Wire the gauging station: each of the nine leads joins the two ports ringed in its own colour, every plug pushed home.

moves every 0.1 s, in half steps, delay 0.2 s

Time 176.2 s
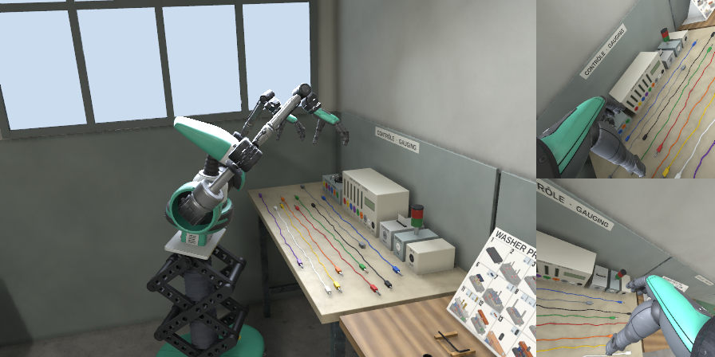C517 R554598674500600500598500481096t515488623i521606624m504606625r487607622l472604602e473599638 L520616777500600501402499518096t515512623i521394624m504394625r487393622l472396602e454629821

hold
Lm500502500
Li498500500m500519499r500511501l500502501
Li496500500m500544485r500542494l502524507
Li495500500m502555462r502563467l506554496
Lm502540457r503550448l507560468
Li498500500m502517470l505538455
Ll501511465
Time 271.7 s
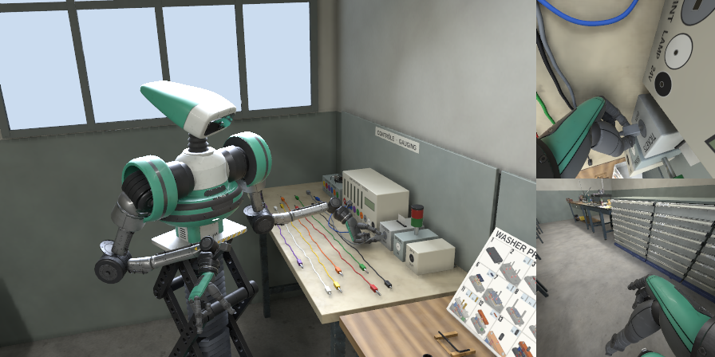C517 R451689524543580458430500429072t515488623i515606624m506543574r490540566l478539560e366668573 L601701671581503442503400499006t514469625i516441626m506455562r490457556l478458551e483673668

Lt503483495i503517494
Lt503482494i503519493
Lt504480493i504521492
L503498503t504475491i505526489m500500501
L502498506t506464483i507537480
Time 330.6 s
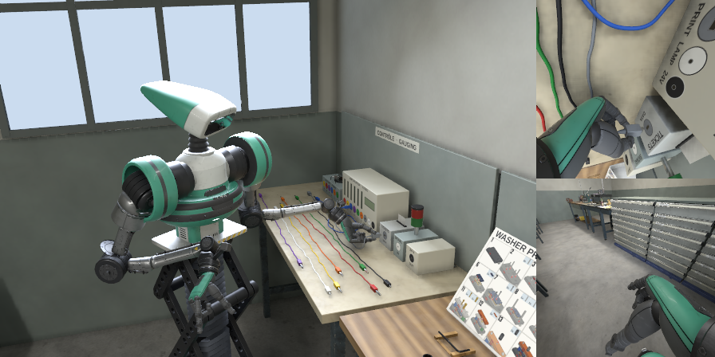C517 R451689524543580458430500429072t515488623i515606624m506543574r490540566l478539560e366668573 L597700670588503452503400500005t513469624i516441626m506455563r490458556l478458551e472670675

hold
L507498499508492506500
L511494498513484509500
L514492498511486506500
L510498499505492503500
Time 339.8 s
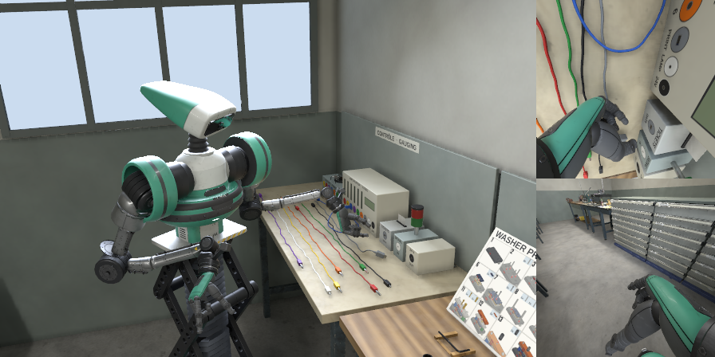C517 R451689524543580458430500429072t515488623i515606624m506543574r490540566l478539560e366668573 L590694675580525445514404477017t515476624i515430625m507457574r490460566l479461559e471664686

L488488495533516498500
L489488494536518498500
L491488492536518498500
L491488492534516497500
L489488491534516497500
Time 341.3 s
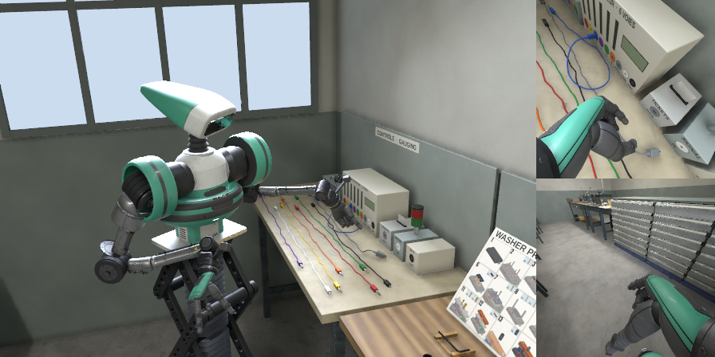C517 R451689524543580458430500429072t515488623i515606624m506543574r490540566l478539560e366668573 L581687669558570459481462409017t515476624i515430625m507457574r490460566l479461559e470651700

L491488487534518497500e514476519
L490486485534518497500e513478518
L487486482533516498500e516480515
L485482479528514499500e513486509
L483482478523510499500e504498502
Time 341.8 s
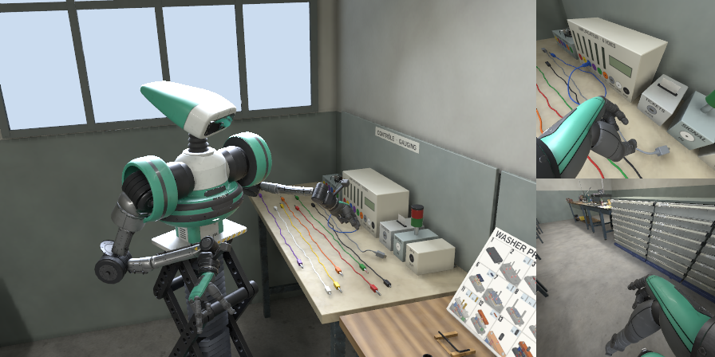C517 R451689524543580458430500429072t515488623i515606624m506543574r490540566l478539560e366668573 L578684666555579473466491406017t515476624i515430625m507457574r490460566l479461559e474646704

L488488486e499506496
Le497504497
L500500500500500500500
hold
hold
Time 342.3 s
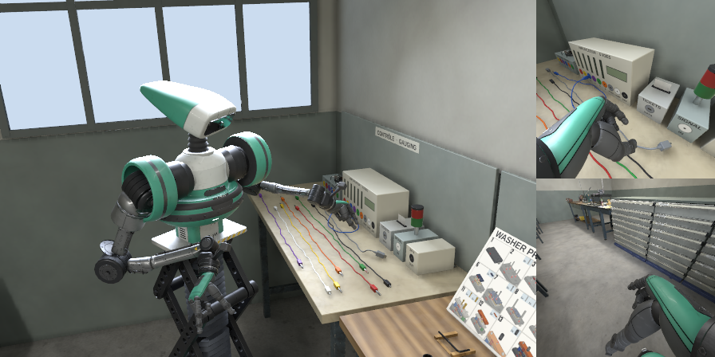C517 R451689524543580458430500429072t515488623i515606624m506543574r490540566l478539560e366668573 L576682663554581479462501408017t515476624i515430625m507457574r490460566l479461559e474646704

L509510492t500502500i500498500
L518520484501500502500
L532532475503496503500
L542540469502492506500
L547548465504492507500e576526469
L545548466505492509500
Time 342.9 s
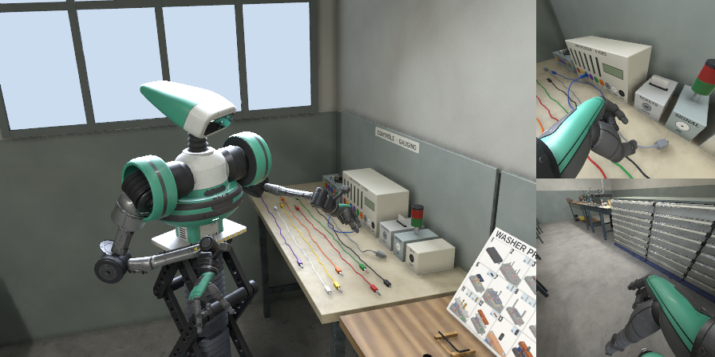C517 R451689524543580458430500429072t515488623i515606624m506543574r490540566l478539560e366668573 L580687660554582480463502407020t515478624i515428625m507457574r490460566l479461559e483650701

L536540471505492506500
L529532475504494505500
L521524482
L516518488
hold
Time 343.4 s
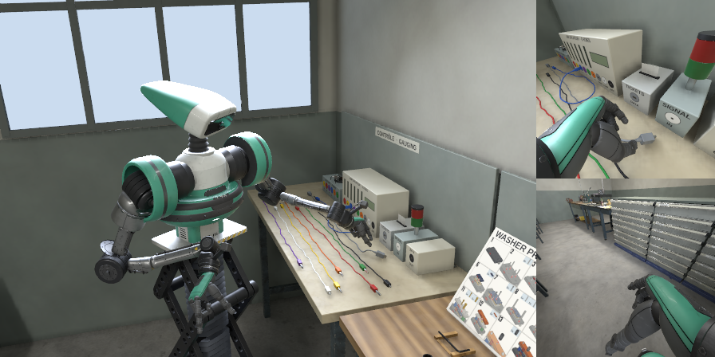C517 R451689524543580458430500429072t515488623i515606624m506543574r490540566l478539560e366668573 L590698652550586487469504405020t515478624i515428625m507457574r490460566l479461559e497655692

L503502497
hold
hold
L506510498
L512520495500502500500
L515528493e513502491
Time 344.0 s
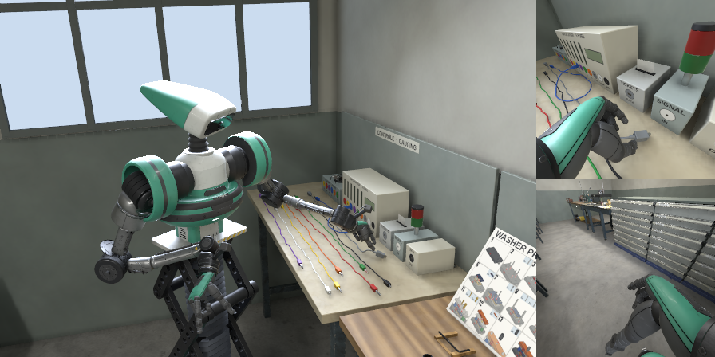C517 R451689524543580458430500429072t515488623i515606624m506543574r490540566l478539560e366668573 L592700651550586487469504405020t515478624i515428625m507457574r490460566l479461559e498656691

L515530493500502500500
L513524494
L510516496
L504508499
hold
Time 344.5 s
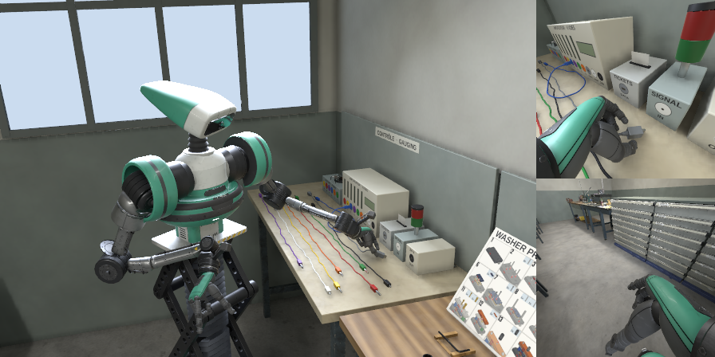C517 R451689524543580458430500429072t515488623i515606624m506543574r490540566l478539560e366668573 L595706649550586486468504405020t515478624i515428625m507457574r490460566l479461559e501657688

hold
hold
Lt500497500i500503500
Lt500494500i500505500
hold
Lt500495500i500505500
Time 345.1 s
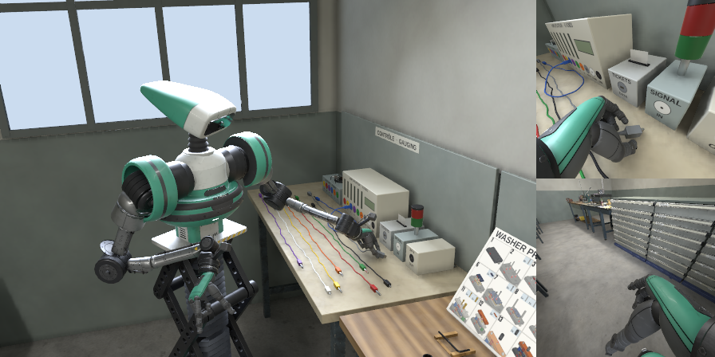C517 R451689524543580458430500429072t515488623i515606624m506543574r490540566l478539560e366668573 L596707649550586486468504405016t515475624i515431625m507457574r490460566l479461559e501657688

Lt500496500i500505500
Lt500496500i500505500
Lt500496500i500505500
Lt499496500i500505500
Lt500497499i500503499
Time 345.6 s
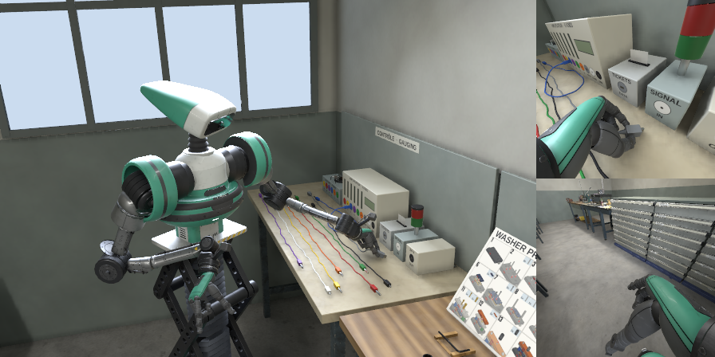C517 R451689524543580458430500429072t515488623i515606624m506543574r490540566l478539560e366668573 L596707649550586486468504405006t515469625i515438626m507457574r490460566l479461559e501657688

Lt501490497i502510497m500500498r500500498l500500499
Lt502484494i503516494m500500497r500500497l500500497
Lt502482493i503518493m500500497r500500497
Lt502482494i503519493m500500497r500500497l501500497
Li503518493m500500497r500500497
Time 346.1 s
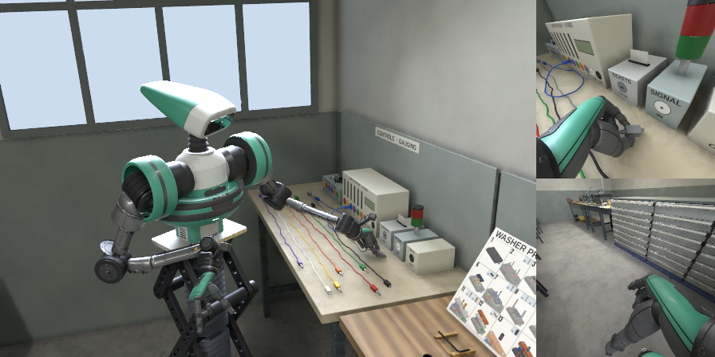C517 R451689524543580458430500429072t515488623i515606624m506543574r490540566l478539560e366668573 L596707649550586486468504405004t515467624i516440625m507457571r490460564l479461557e501657688

Lm500500497r500500497l501499498
Lm500500497r500500497l500500498
hold
L499498498m500500497r500499497l500500498
L499482498
L496466498498500501500m500500497
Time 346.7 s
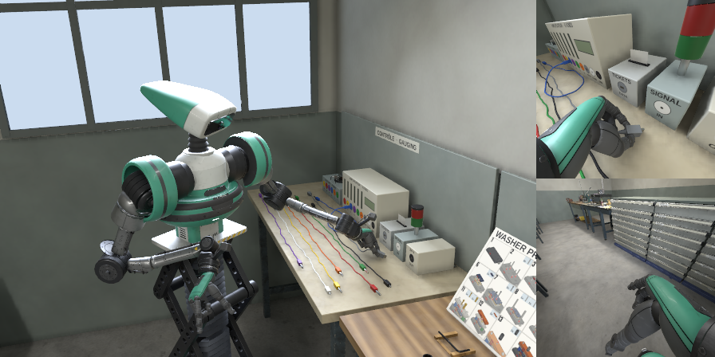C517 R451689524543580458430500429072t515488623i515606624m506543574r490540566l478539560e366668573 L596707649550586486468504405004t515467624i516440625m507456567r491460559l479460553e501657688

L485454497490496501500m500499498r499499499l500499499
L476452497482492500500e478498514
L475462498472486498500e471504509
L480472501467484499500t503482494m500499499r500499499l500499499
L483482504465484499500
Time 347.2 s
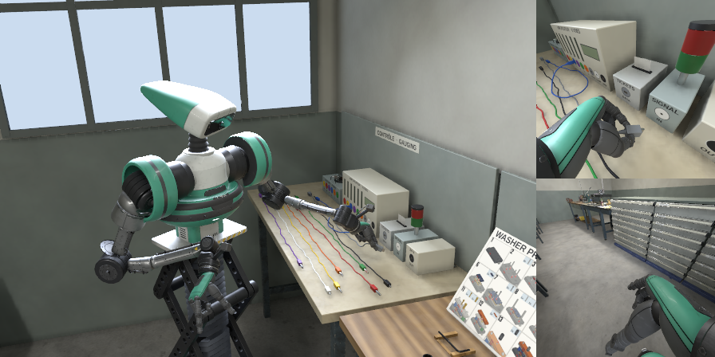C517 R451690524543580458430500429072t515488623i515606624m506543574r490540566l478539560e366668573 L593699649550585482471497404004t515467624i516440625m507456563r490459557l479459552e498657690

L485486507465484499500
L488488510465482499500
L488488513465482499500
L489488515465484499500e462510493
L492490518465484499500e465510493
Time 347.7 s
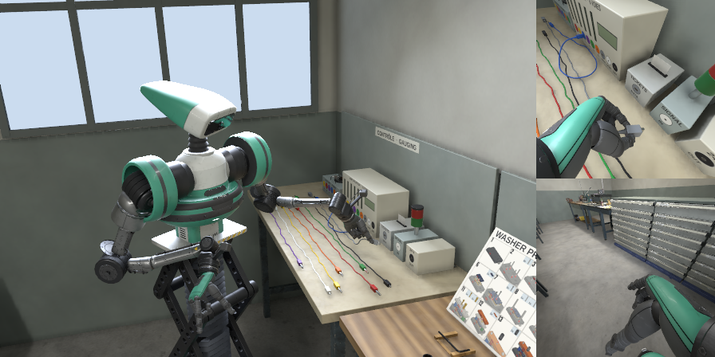C517 R451689524543580458430500429072t515488623i515606624m506543574r490540566l478539560e366668573 L589693650556575463486465407005t516467624i516440625m507455563r490458556l478458551e487661689

L493490519465484499500e467512489
L493494519465484499500e466514485
L494494521466482498500e467512483
L494494521465482499500
L494496521465484499500
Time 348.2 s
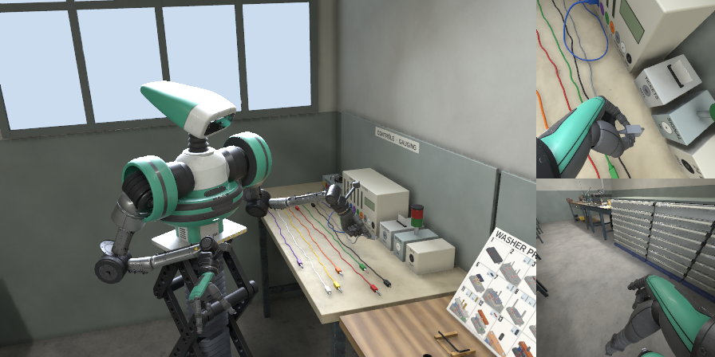C517 R451689524543580458430500429072t515488623i515606624m506543574r490540566l478539560e366668573 L587690654563560450499437422005t516467624i516440625m507455563r490458556l478458551e478664686

L497496521465484499500
L497498521465484499500
L499498520465482499500
L500498521465482499500
L500500521465484499500
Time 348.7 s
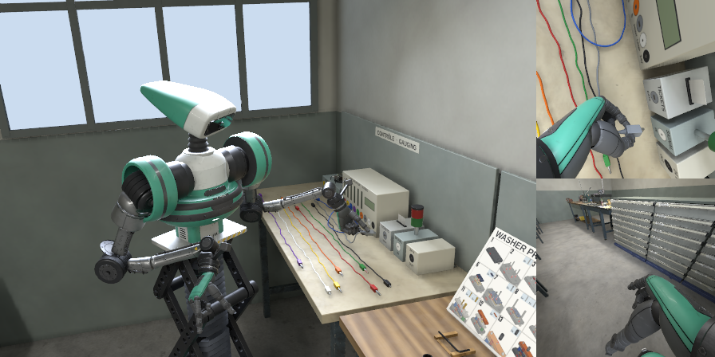C517 R451689524543580458430500429072t515488623i515606624m506543574r490540566l478539560e366668573 L586689659571542444508416447005t516467624i516440625m507455563r490458556l478458551e472667680

L501504520466484498500e488506484
L501506520466484498500
L504508520465484499500
L507512518465484499500
L516518518465482499500
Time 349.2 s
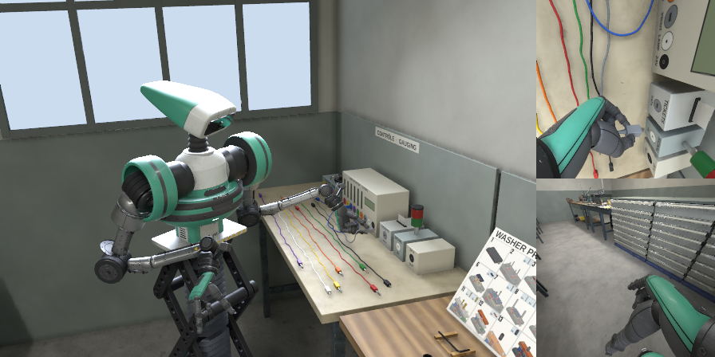C517 R451689524543580458430500429072t515488623i515606624m506543574r490540566l478539560e366668573 L587689664580524445513404477005t516467624i516440625m507455563r490458556l478458551e469670675

L520528520467484499500
L528538518479490500500
L534546515
L530540511
L521528506
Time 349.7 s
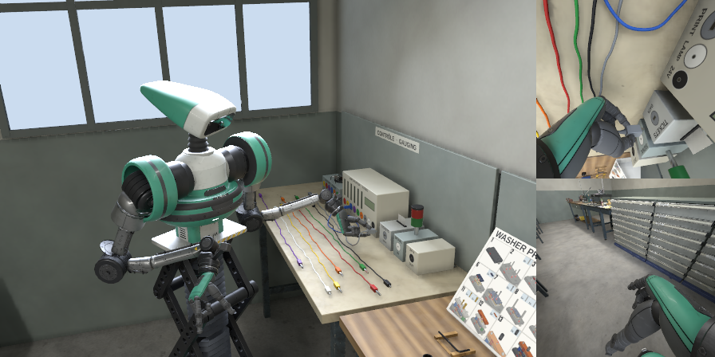C517 R451689524543580458430500429072t515488623i515606624m506543574r490540566l478539560e366668573 L592695669586510451514401504005t516467624i516440625m507455563r490458556l478458551e474672670

L511514501
L503504500
hold
hold
L506498500502490493500
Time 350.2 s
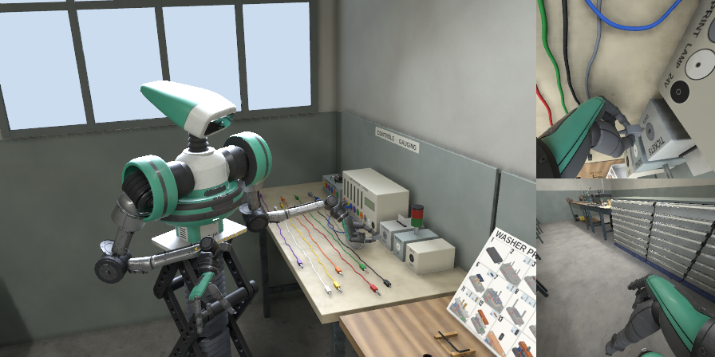C517 R451689524543580458430500429072t515488623i515606624m506543574r490540566l478539560e366668573 L596700670586510451514401504005t516467624i516440625m507455563r490458556l478458551e477672670

L513496500505480488500
L514494498504482489500
L510496499502490496500
L508498501
hold
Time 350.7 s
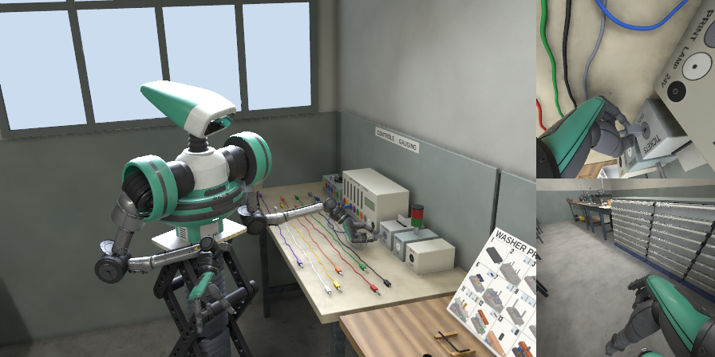C517 R451690524543580458430500429072t515488623i515606624m506543574r490540566l478539560e366668573 L599699671591505460507400502005t516467624i516440625m507455563r490458556l478458551e475674666

L503502500
L502504499
L502504499
L502502499
L502502499
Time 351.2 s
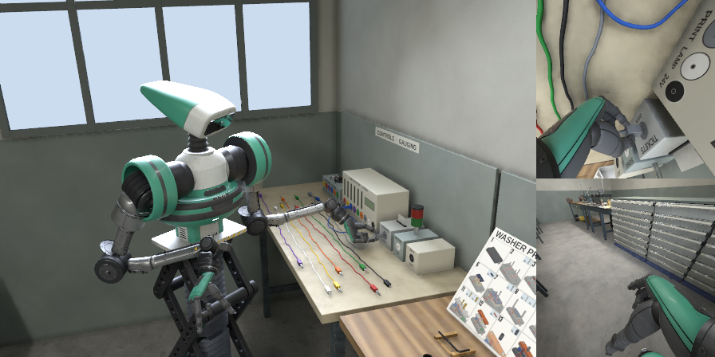C517 R451689524543580458430500429072t515488623i515606624m506543574r490540566l478539560e366668573 L599700671592506461507400502005t516467624i516440625m507455563r490458556l478458551e476674665

L503500497500502500500
L503498497500504500500
L503498497500504500500
L503500500500506500500
L504500502500510500500
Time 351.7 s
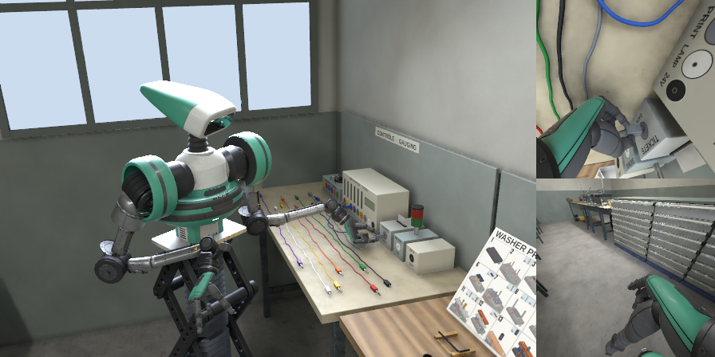C517 R451689524543580458430500429072t515488623i515606624m506543574r490540566l478539560e366668573 L600700670591506459507400502005t516467624i516440625m507455563r490458556l478458551e477673666

L504498505500512500500t503481494r500499500
L505498506500510500500
L505500506500506500500
hold
hold
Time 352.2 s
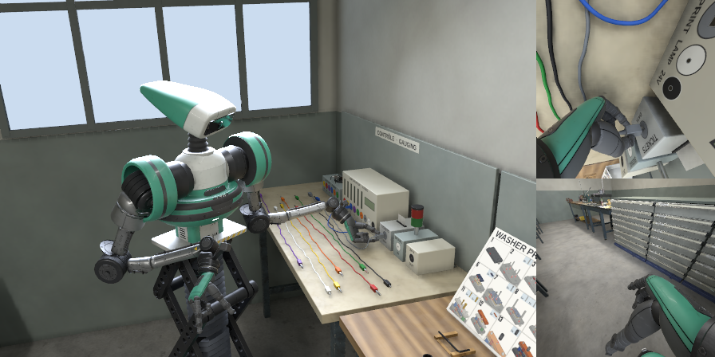C517 R451689524543580458430500429072t515488623i515606624m506543574r490540566l478539560e366668573 L600700671588506452508400502005t515467624i516440625m507455563r490457556l478458551e479672669

hold
L504496502t505477491i504523491
L505492503t505475490i504524490
L508492503501500502500
L510492502500500503500i503525489
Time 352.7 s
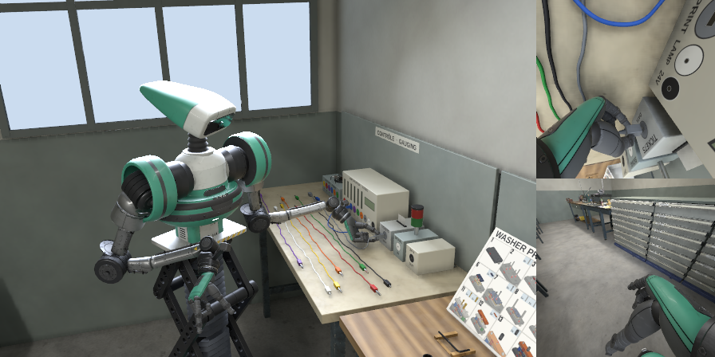C517 R451689524543580458430500429072t515488623i515606624m506543574r490540566l478539560e366668573 L600700671587506452508400502004t516466624i517439625m507455563r490457556l478458551e479672669

L508496501
hold
hold
L511498501504500505500t504470486i506531485
L514496504507498508500t505468485i507532484
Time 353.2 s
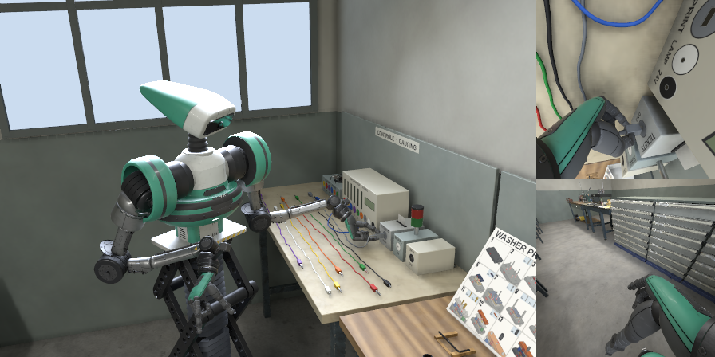C517 R451689524543580458430500429072t515488623i515606624m506543574r490540566l478539560e366668573 L600699671587508451510400502004t517466624i516440625m507455562r490457556l478458551e480672670

L514496504t505468485i507533483
L513498502501498502500
hold
hold
L516498500504500502500t506466483i508535481
L517496498507498505500t506465482i508536480
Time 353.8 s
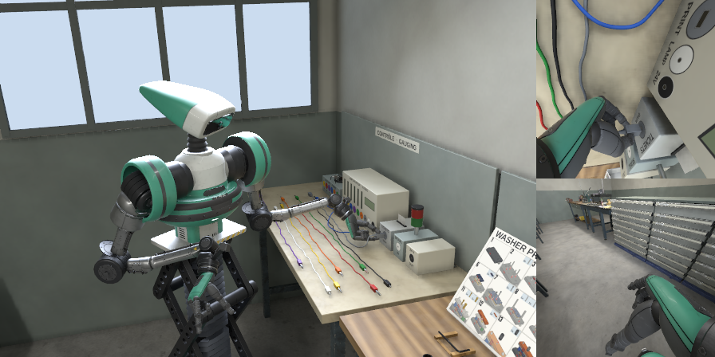C517 R451689524543580458430500429072t515488623i515606624m506543574r490540566l478539560e366668573 L600699672587513452514401499003t516466624i515440625m507455562r490457556l478458551e481672671

L518498503505498506500
L518502506501498504500
L517500504
L517498501
hold
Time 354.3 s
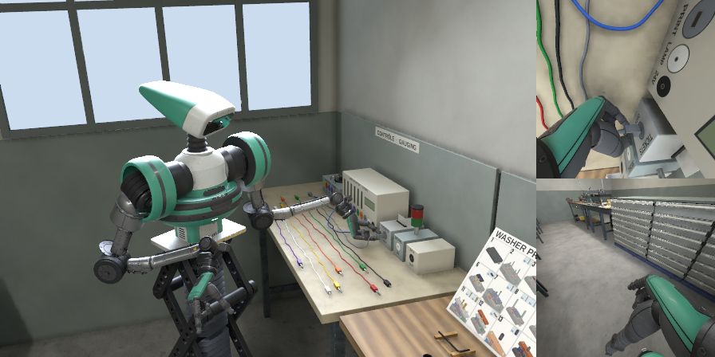C517 R450690524543580458430500429072t515488623i515606624m506543574r490540566l478539560e366668573 L601699672587518453518402497003t514465623i515439625m507455562r490457556l478458551e483671672

hold
L518494500501498502500
L521492500504498505500
L521494503t506466483
L521498506501498502500
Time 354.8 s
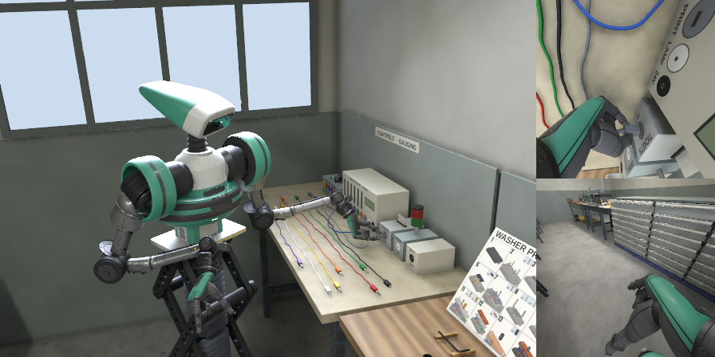C517 R450689524543580458430500429072t515488623i515606624m506543574r490540566l478539560e366668573 L601699672586520454520402496002t514464623i515438626m507455562r490457556l478458551e484671673

hold
L520496501
hold
hold
hold
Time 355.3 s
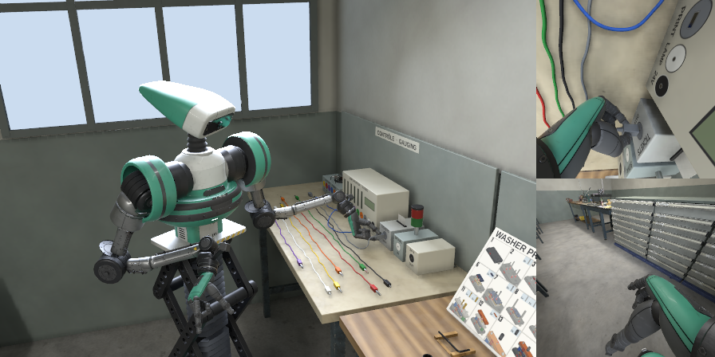C517 R450689524543580458430500429072t515488623i515606624m506543574r490540566l478539560e366668573 L602699672586522454522403496001t511461622i515436626m507455562r490457556l478458551e484671673

L523492499500498500500t509468483i509542478
L526488499498498501500i509542477
L524492503t509468483
L521498506499498498500
L520498504
L521494500
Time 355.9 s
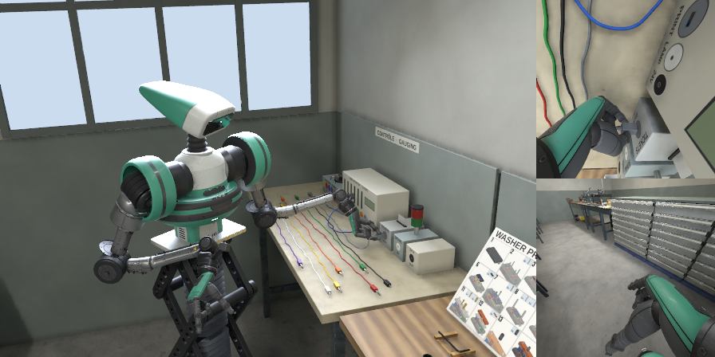C517 R450689524543580458430500429072t515488623i515606624m506543574r490540566l478539560e366668573 L602698672586523454524403497000t509458621i515433626m507455562r490457556l478458551e486670673

hold
hold
hold
L516498500499500493500t510474486i509545478
L511500498497500487500
L507502499497502484500t510475487i509544479e485504495
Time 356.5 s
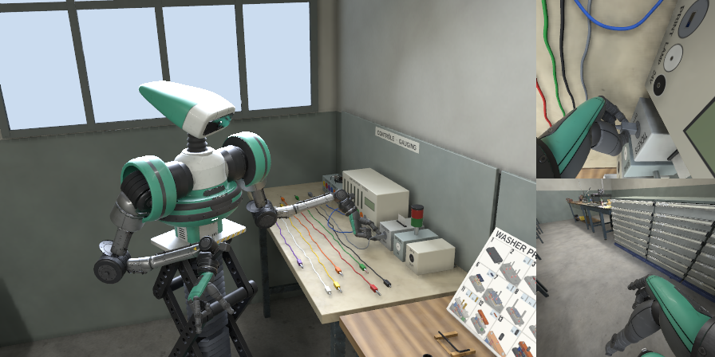C517 R450689524543580458430500429072t515488623i515606624m506543574r490540566l478539560e366668573 L603698672586522454524403498000t509457620i514432626m507455562r490457556l478458551e486670673

L504504499496502483500
L502504499496502483500t509475487i509543480
L500504497495502485500
L500502497i508542481
L502500499499500496500t507473486i508541481
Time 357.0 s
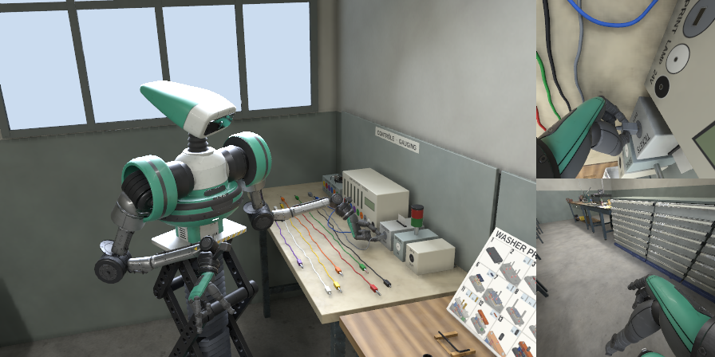C517 R451689524543580458430500429072t515488623i515606624m506543574r490540566l478539560e366668573 L602699672587510452512401501000t511459621i515433626m507455562r490457556l478458551e482672671

Li508539481
hold
Lt507475487i507537483
L500498497t506478490i506534486
L496498495t505480491i505531488
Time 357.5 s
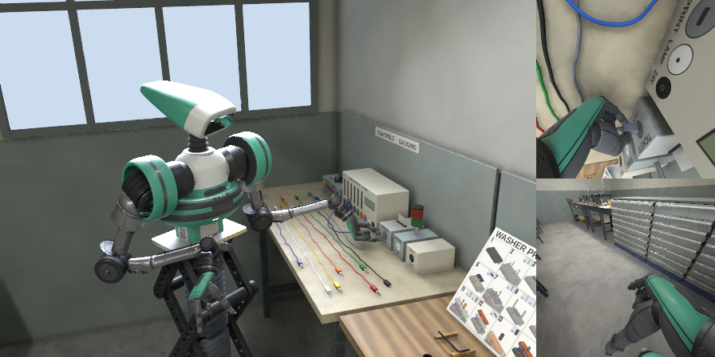C517 R451689524543580458430500429072t515488623i515606624m506543574r490540566l478539560e366668573 L602699672587508452510401501000t511460622i515434626m507455562r490457556l478458551e481672671

L496498498t504481492i505528489
Lt503481492i503526490
L500498500t502482493i502525491
Li504524492
Lt502484494i503522493
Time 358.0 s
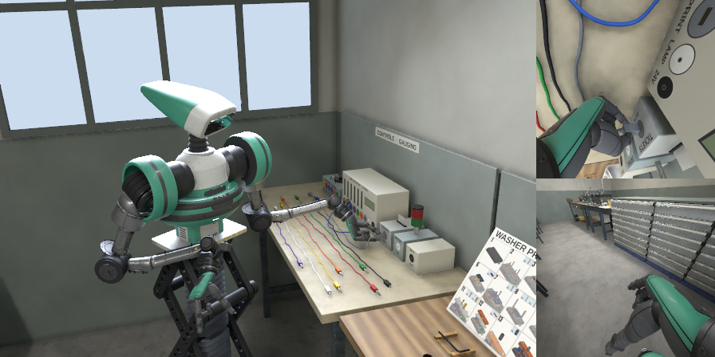C517 R451689524543580458430500429072t515488623i515606624m506543574r490540566l478539560e366668573 L601699672587508452510401502002t512463623i515436626m507455562r490457556l478458551e480672670

L502498499498500507500t502485494i503518494
L502496499496498514500t501487495i502517494
L504494499495498515500t501488496i502515495
L504496499495496515500t501489496i502514496
L503496500498498510500
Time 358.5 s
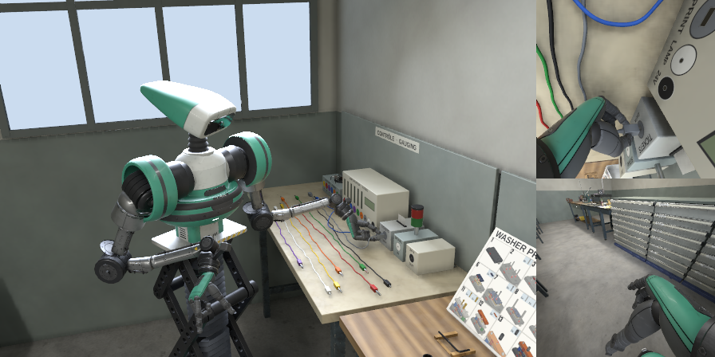C517 R451689524543580458430500429072t515488623i515606624m506543574r490540566l478539560e366668573 L601699672587513453517402504003t511464623i515437626m507455562r490457556l478458551e482671672

Lt502490497i502513497
hold
L502500499500500500500i502513496
Lt503485495i503515496
L506498500501500502500t504477490i504522492m500500501l500500501
L507498502504498505500t504475489i504524491
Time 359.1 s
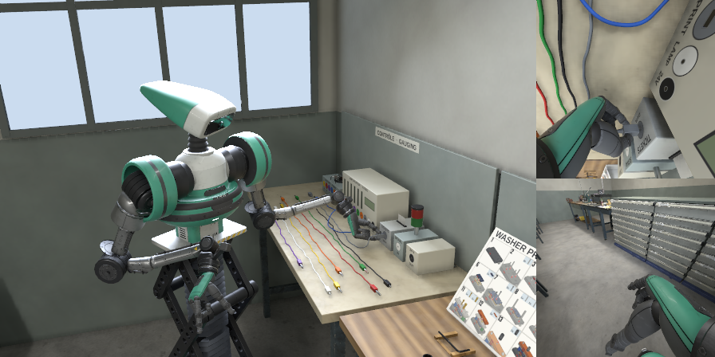C517 R451689524543580458430500429072t515488623i515606624m506543574r490540566l478539560e366668573 L601699672587517453522403505003t511464623i515437626m507455562r490457556l478458551e484671672

L507498502t504475489i504526490
hold
Lt504478490i501528489m500500499l500500499
Lt504481491
hold
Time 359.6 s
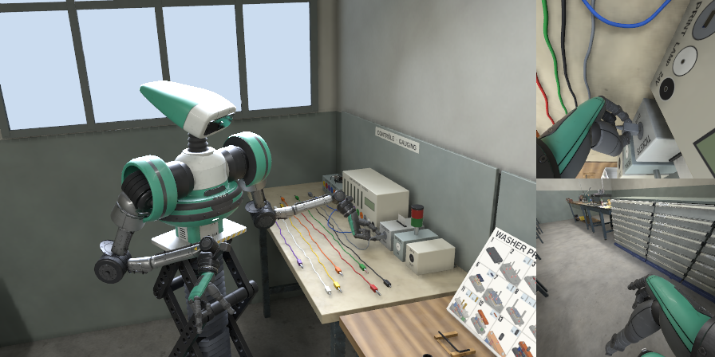C517 R451690524543580458430500429072t515488623i515606624m506543574r490540566l478539560e366668573 L602699672587520454525403504000t511458621i525435627m507455563r490457556l478458551e485670673

Lt507486495i488526489
Lt510492498i491517491
L503496500496500501500t513487495i496523486
L507494499487498503500t518484494i501529483
L507494499t519483494
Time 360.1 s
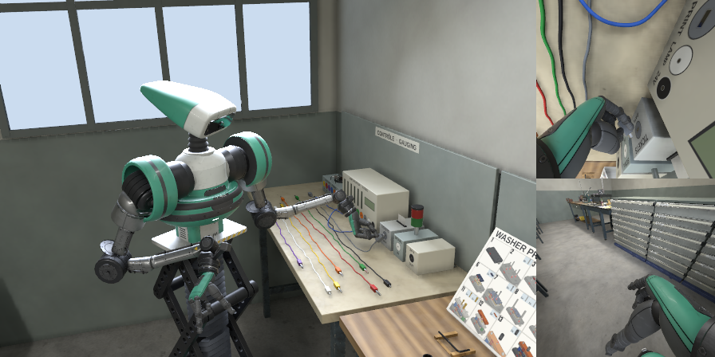C517 R451689524543580458430500429072t515488623i515606624m506543574r490540566l478539560e366668573 L602698672587520454524403504000t500449616i521447624m507455562r490457556l478458551e485670673

L504498499494500502500t516486494i503516490
Li501505498
Lt506515509i496480512m499502512r500503510l501503509
Lt506515509i496482511
L496498501t503520506i496476507m500501507r500501505l501501505
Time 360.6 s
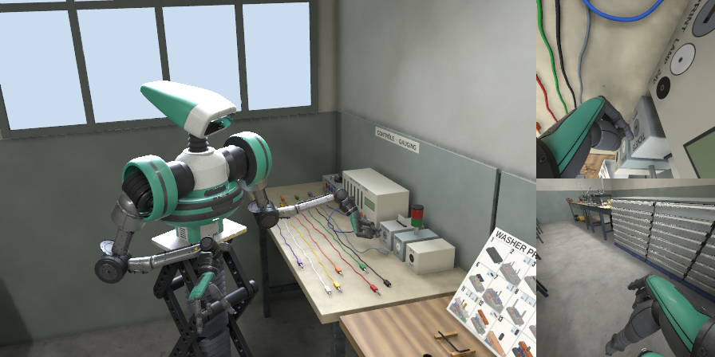C517 R451689524543580458430500429072t515488623i515606624m506543574r490540566l478539560e366668573 L604698672587518454526404510000t509444616i520466616m507454562r490457557l478458551e487670673

L479496503t503523504i496474504m500500502r500500502l501500502
L463494503503500500500t504528504i497470504m500500502l500500501
L450490501509504498500t507519502i498480502m500500502
L451486495519510497500t504509501
L464488495527516498500
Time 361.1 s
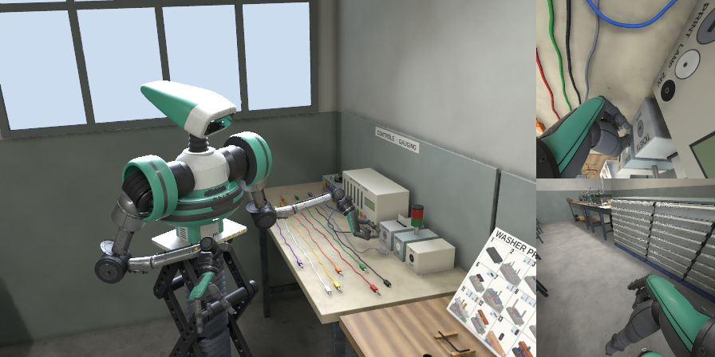C517 R451689524543580458430500429072t515488623i515606624m506543574r490540566l478539560e366668573 L600697672587519454526404510007t511469624i515437625m506456573r490460565l479461559e484671673

L478490496531518497500
L486490496533520495500
L489492496534518497500e488486529
L492492497533518498500
L492492497533518498500
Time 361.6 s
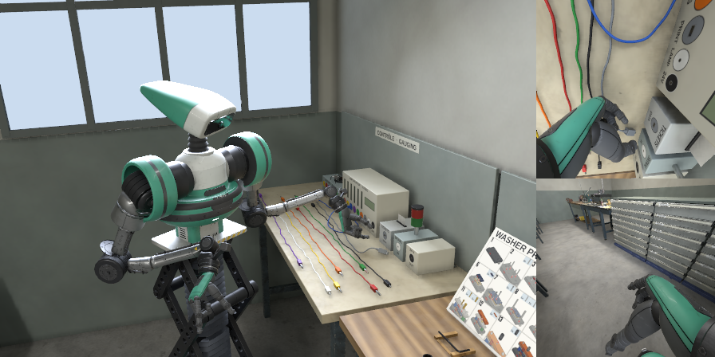C517 R451689524543580458430500429072t515488623i515606624m506543574r490540566l478539560e366668573 L591694671580529447522404481020t515478625i515429625m506456574r490460566l478461559e475668678

L493490495534520497500
L493492495534520497500
L493492495534518497500
L492492494534518497500
L492490494534518497500
